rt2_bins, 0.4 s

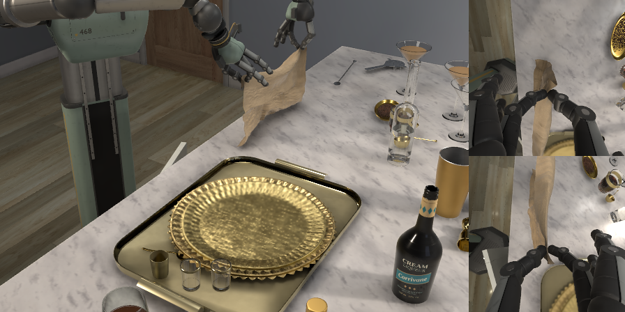R 443 316 226, -8 51 -85, 80 55 25, 0, tips 0 -9 146, 23 77 145, 0 9 148, -23 78 145. L 277 620 228, 5 2 -100, 87 49 5, 0, tips 0 10 145, 23 -77 145, 0 -7 146, -23 -78 145. Camera 1801 -417 861, -77 40 -50, 46 89 0

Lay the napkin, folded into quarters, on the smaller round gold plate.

0 166 150 79 151 101 127 255 128 135 123 128 128 128 128 119 120 128 128 128 166 149 80 128 128 128 254 128 128 128 128 128 128 128 128 128 128 128 128
